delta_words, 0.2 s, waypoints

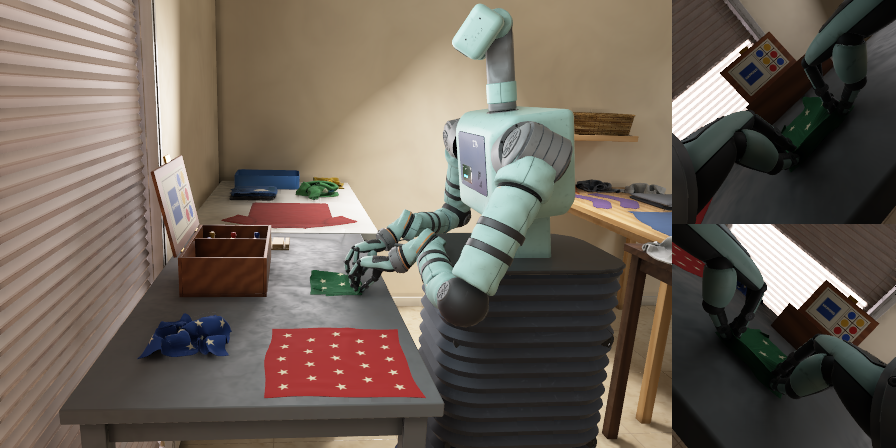R 63 460 1333, -35 91 -24, -88 -40 -24, 0, tips 12 31 105, 18 42 106, 3 46 105. L 71 460 1243, -38 91 17, 91 39 -9, 0, tips 15 -31 105, 19 -43 106, 4 -44 104. Base. Camera 478, 1 24 97, 100 -3 0

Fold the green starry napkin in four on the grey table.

R right 1 up 2 tipaway 0 close 1t503521491i498485493m500495497 L right 1 up 3 tipright 1t501481492i497516493m500503499 B500500500
